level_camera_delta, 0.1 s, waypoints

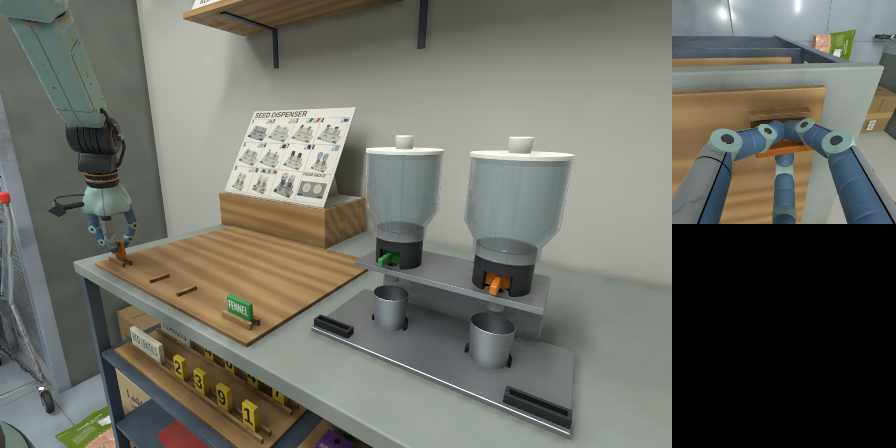R -507 256 737, -11 98 16, -42 -19 89, 2, tips 0 -6 145, 5 3 146, -13 8 146. Base. Camera 311, 0 26 96, 100 0 0

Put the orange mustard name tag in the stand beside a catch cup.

R503483497500500500513t500518488i476487480m526485482 B500499500
